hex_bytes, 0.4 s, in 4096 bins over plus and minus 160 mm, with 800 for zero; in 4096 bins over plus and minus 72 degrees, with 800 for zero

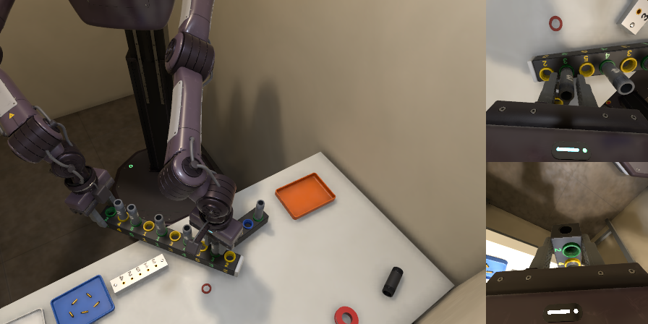R -300 789 458, 23 97 -8, 34 0 94, 45. L -14 744 361, 0 100 0, -85 0 53, 30. Camera 820, 5 77 64, 100 -7 0

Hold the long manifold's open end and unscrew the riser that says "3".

7FF800800800800800AF27FF7EE7FD800800800AD9
